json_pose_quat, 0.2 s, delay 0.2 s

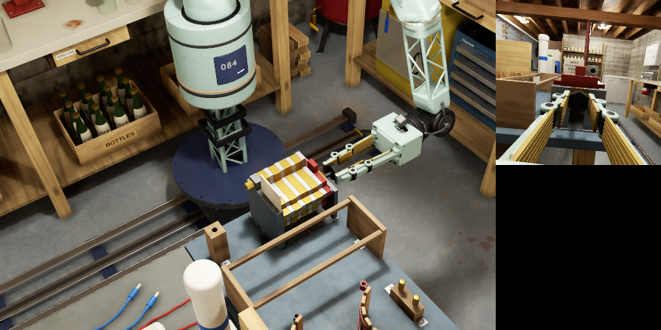R 775 -46 95, 0 -100 0, -100 0 -5, 40. Base. Camera 1597 -715 1227, -62 31 -72, 52 85 -8
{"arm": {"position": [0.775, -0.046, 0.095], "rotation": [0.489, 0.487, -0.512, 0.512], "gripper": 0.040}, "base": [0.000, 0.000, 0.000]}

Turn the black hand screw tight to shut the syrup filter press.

{"arm": {"position": [0.776, -0.045, 0.095], "rotation": [0.489, 0.487, -0.511, 0.512], "gripper": 0.057}}
